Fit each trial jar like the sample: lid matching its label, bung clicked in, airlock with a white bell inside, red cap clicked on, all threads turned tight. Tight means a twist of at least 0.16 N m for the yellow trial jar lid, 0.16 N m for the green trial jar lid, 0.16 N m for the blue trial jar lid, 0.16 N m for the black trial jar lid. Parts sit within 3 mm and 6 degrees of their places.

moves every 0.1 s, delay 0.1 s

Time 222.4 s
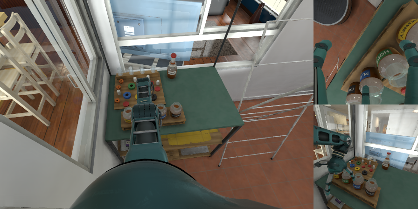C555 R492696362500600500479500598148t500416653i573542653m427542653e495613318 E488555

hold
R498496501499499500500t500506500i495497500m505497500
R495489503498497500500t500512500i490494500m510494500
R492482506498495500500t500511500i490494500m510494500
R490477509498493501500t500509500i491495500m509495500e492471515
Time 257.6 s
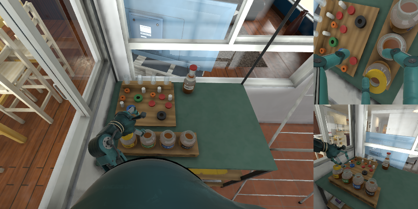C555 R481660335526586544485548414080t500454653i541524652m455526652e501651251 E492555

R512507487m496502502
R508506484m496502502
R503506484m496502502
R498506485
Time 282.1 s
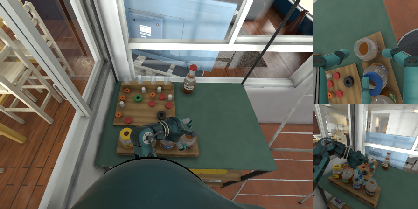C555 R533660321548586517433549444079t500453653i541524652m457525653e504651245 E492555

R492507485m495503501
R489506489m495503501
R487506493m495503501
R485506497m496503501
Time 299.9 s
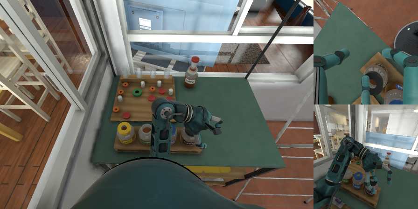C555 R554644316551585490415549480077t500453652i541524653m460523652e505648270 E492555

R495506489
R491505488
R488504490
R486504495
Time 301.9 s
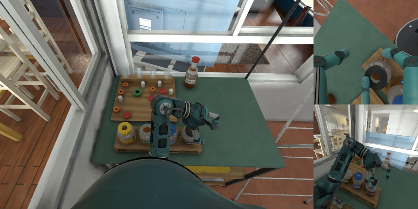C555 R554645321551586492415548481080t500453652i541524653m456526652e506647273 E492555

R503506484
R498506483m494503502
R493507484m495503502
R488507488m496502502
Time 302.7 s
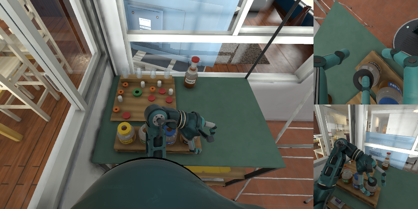C555 R547645313551586492415549482078t500453652i541524653m458524653e503649265 E492555

R486506508
R489506511m495503501
R494505514m493504501
R500504515m491505501
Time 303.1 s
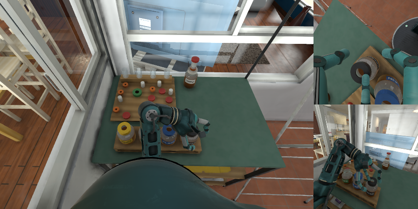C555 R543646317551585491415549481073t500453652i541524653m464521653e502648270 E492555

R505503515m488507501
R505503510m488507501
Rm488507501
R501504502m488507501
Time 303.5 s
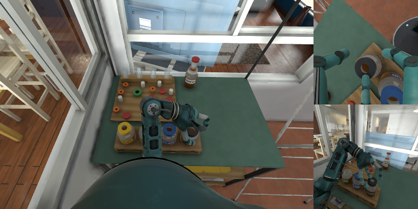C555 R544646321551586491415549480075t500453652i541524653m462522652e502647272 E492555

hold
Rm488507501
R501504502
R504505506m487507501
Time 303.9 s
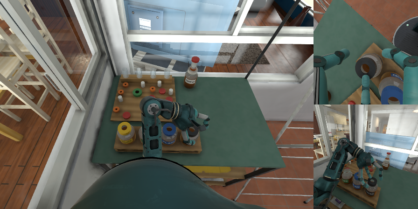C555 R544646321551586491415549481076t500453652i541524653m461522652e502647273 E492555

R507506509
R511506508
R513505505m486508501
R514506502
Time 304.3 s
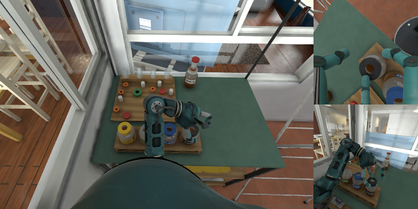C555 R548646324551586491415548480077t500453652i541524653m460523652e504647275 E492555

R515506499
R515507496
R513507494
R510507495m493504503
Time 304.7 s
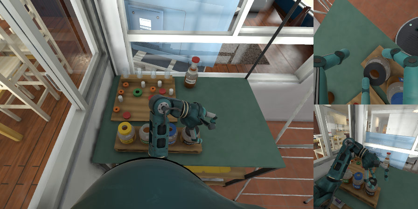C555 R552646322550586493414548480082t500453652i541524653m453527651e506647274 E492555

R508507498498501499500m497502503
R507502499501497498500m500500504
R507497500504493498500m502499503
R500499506506491498500m504497502
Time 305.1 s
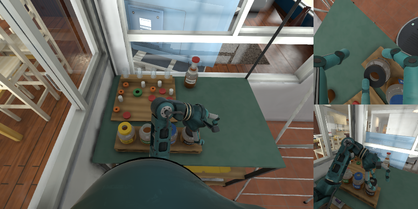C555 R553644321550587500416548477084t500453652i541524653m451529654e505648270 E492555

R489502511507490498500m507496499
R482503512507490499500m507496498
R483504511507490499500
R490508508505494500500m503498499
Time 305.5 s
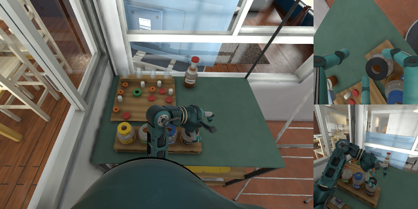C555 R548646327550585516421553470078t500453652i541524653m458524653e504650263 E492555

R498511503
R501512501
R500510500
R499505499
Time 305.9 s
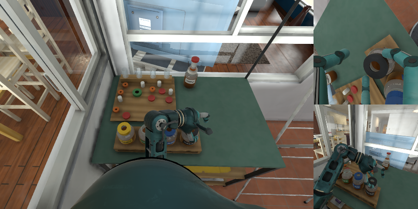C555 R547651328549585519421553470077t500453652i541524653m459523653e503650259 E492555

hold
hold
hold
R501501501t500506500i495497500m505497500
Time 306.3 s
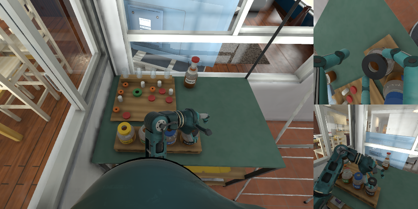C555 R547651327549585519421553470077t500453652i541524653m459523653e503650258 E492555

R501502501t500511500i490494500m510494500
Rt500512500i489494500m510494500
R500501500t500500499i498499500m501499500
Rt500501499i492496498m507496498
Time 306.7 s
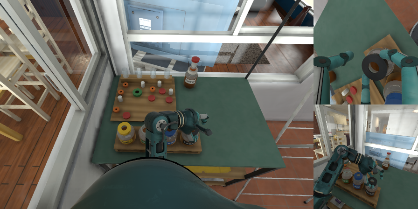C555 R547651328549585519421553470063t500464652i536521653m465520653e503650258 E492555

R500501500500501499500t500507497i485491495m515492495
R500501500500508499500t500514496i479488492m520488492
R501500499500515500500t500511497i480488493m519489493
R501500499500518500500t500505498
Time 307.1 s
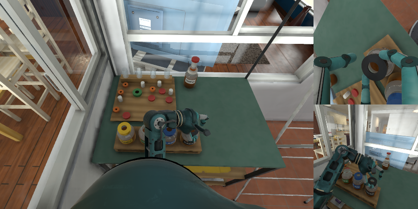C555 R547652327552585513418553479054t500474649i534520652m466520652e503650262 E492555

R501499499500520500500t500501500
R502499499500520500500
R502499499500520500500
R502499499500520500500
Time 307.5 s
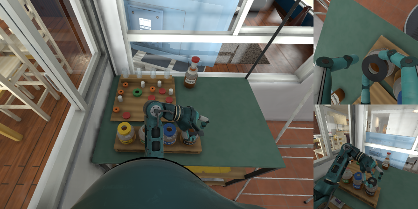C555 R548652326553585498415553503053t500475648i534519652m465520652e503647272 E492555

R502499499500518500500
R500499500500512500500
hold
R498498501
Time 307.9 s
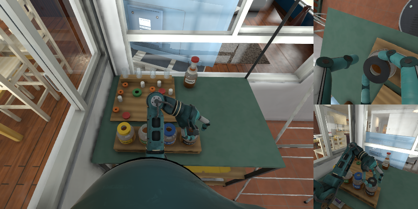C555 R548652325553584489417554517052t500475649i533519652m466520651e503646278 E492555

hold
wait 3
Rt500496501i486492495m515492496
Rt500486503i497499499m503498500
Rt500478504i508505500m493504501
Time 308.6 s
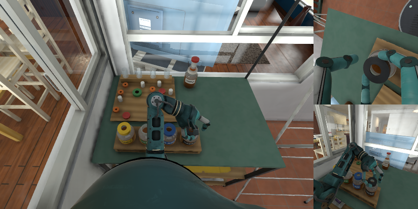C555 R548652325553584489418554517056t500470650i533519652m466520652e503646278 E492555

R498498501t500479503i511506500m490506501
Ri511506500m489506500
Rt500495500i506504500m494503500
R501500500i502501500m498501500
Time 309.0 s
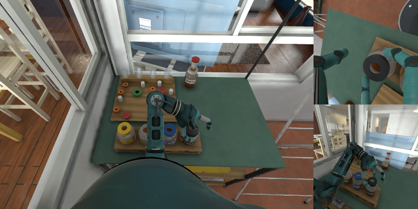C555 R548651325552584489417554518085t500450653i544526652m456526652e503645278 E492555

hold
hold
R498500501500492500500t500503500i498499500m502499500
R496500502500485500500t500502500i497498500m503498500
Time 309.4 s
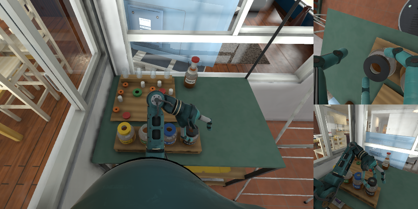C555 R548651326553585491417553514085t500450653i544526652m456526652e503646277 E492555

R497500501500482500500t500508499i490494499m510494499
R499500501500481500500t500502500i497498500m503498500
R500500501500481500500t500507499i492496499m508496499
R500500501500481500500t500498500i502501500m498501500
